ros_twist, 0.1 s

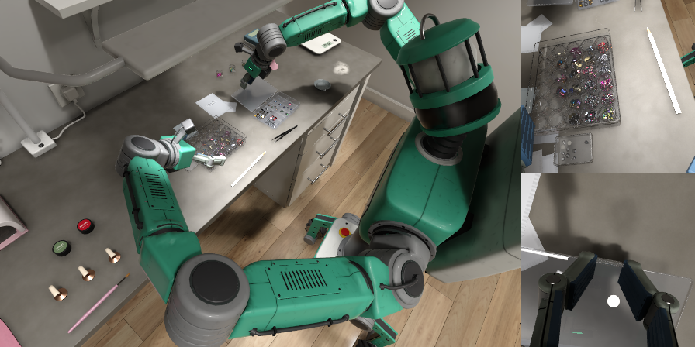R 655 -165 53, 42 -4 -91, -11 -99 0, 22. L 542 208 128, -8 -82 -57, -100 10 0, 116. Base. Camera 164 592 749, 27 -52 -81, -84 -53 6

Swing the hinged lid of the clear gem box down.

right_twist: {linear: {x: -0.005, y: 0.004, z: 0.016}, angular: {x: -0.03, y: -0.15, z: 0.00}}
right_gripper: {position: 0.012}
left_twist: {linear: {x: 0.000, y: 0.000, z: 0.000}, angular: {x: 0.00, y: 0.00, z: 0.00}}
left_gripper: {position: 0.116}
cmd_vel: {linear: {x: 0.000, y: 0.000}, angular: {z: 0.00}}
